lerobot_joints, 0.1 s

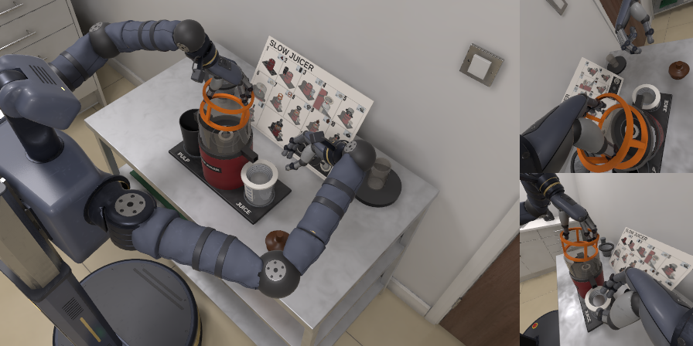R joints 82 77 -67 83 136 -89 -15, 455 -366 291, -41 49 -77, 77 64 0, 26, tips 15 26 124, 24 67 126, 6 67 125, -10 40 66, -21 39 60. L joints 100 0 -68 82 78 -93 33, 487 -127 333, -7 17 -98, -69 70 17, 90, tips 14 0 126, 21 -104 125, 4 -106 126, -12 -109 121, -27 -101 104. Torso joints 635. Base. Camera -186 -764 1245, 47 36 -80, 62 -79 1
{"right_j1.pos": 82.2, "right_j2.pos": 77.0, "right_j3.pos": -66.6, "right_j4.pos": 82.7, "right_j5.pos": 136.0, "right_j6.pos": -88.5, "right_j7.pos": -14.8, "right_grip.pos": 27, "right_thumb_x.pos": 15.1, "right_thumb_y.pos": 26.4, "right_thumb_z.pos": 124.5, "right_index_x.pos": 23.9, "right_index_y.pos": 67.1, "right_index_z.pos": 125.5, "right_middle_x.pos": 5.8, "right_middle_y.pos": 67.4, "right_middle_z.pos": 125.3, "right_ring_x.pos": -9.6, "right_ring_y.pos": 40.2, "right_ring_z.pos": 65.9, "right_little_x.pos": -21.1, "right_little_y.pos": 38.8, "right_little_z.pos": 59.8, "left_j1.pos": 100.0, "left_j2.pos": 0.0, "left_j3.pos": -68.2, "left_j4.pos": 81.7, "left_j5.pos": 77.7, "left_j6.pos": -92.7, "left_j7.pos": 33.4, "left_grip.pos": 94, "left_thumb_x.pos": 14.2, "left_thumb_y.pos": 0.2, "left_thumb_z.pos": 126.1, "left_index_x.pos": 20.9, "left_index_y.pos": -104.1, "left_index_z.pos": 124.7, "left_middle_x.pos": 3.6, "left_middle_y.pos": -106.2, "left_middle_z.pos": 125.6, "left_ring_x.pos": -12.5, "left_ring_y.pos": -108.8, "left_ring_z.pos": 121.1, "left_little_x.pos": -27.3, "left_little_y.pos": -101.1, "left_little_z.pos": 103.9, "t1.pos": 635.3, "forward.pos": 0.0, "left.pos": 0.0, "turn_left.pos": 0.0}

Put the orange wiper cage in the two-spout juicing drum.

{"right_j1.pos": 82.2, "right_j2.pos": 76.8, "right_j3.pos": -66.7, "right_j4.pos": 82.5, "right_j5.pos": 135.9, "right_j6.pos": -88.5, "right_j7.pos": -14.8, "right_grip.pos": 27, "right_thumb_x.pos": 15.3, "right_thumb_y.pos": 26.4, "right_thumb_z.pos": 124.5, "right_index_x.pos": 23.9, "right_index_y.pos": 67.2, "right_index_z.pos": 125.5, "right_middle_x.pos": 5.8, "right_middle_y.pos": 67.4, "right_middle_z.pos": 125.3, "right_ring_x.pos": -9.7, "right_ring_y.pos": 40.2, "right_ring_z.pos": 65.9, "right_little_x.pos": -20.7, "right_little_y.pos": 39.6, "right_little_z.pos": 59.2, "left_j1.pos": 98.8, "left_j2.pos": 1.9, "left_j3.pos": -68.3, "left_j4.pos": 85.4, "left_j5.pos": 75.2, "left_j6.pos": -90.2, "left_j7.pos": 35.2, "left_grip.pos": 100, "left_thumb_x.pos": 20.1, "left_thumb_y.pos": 36.3, "left_thumb_z.pos": 110.9, "left_index_x.pos": 20.9, "left_index_y.pos": -106.0, "left_index_z.pos": 124.5, "left_middle_x.pos": 3.5, "left_middle_y.pos": -134.3, "left_middle_z.pos": 113.6, "left_ring_x.pos": -17.5, "left_ring_y.pos": -120.6, "left_ring_z.pos": 115.9, "left_little_x.pos": -28.1, "left_little_y.pos": -104.1, "left_little_z.pos": 102.5, "t1.pos": 635.3, "forward.pos": 0.0, "left.pos": 0.0, "turn_left.pos": 0.0}
